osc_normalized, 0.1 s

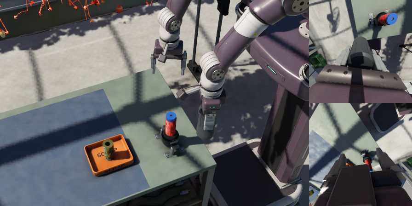R 430 -146 224, 0 0 -100, -87 50 1, 94. L 431 132 260, -1 1 -100, -37 -93 -1, 59. Base. Camera 935 814 1278, -28 -60 -75, -91 42 0

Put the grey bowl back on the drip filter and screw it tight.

[-0.052, -0.130, 0.005, 0.000, -0.001, -0.092, -0.99, 0.060, -0.129, -0.005, -0.001, 0.000, -0.071, 0.04, 0.000, 0.000, 0.000]
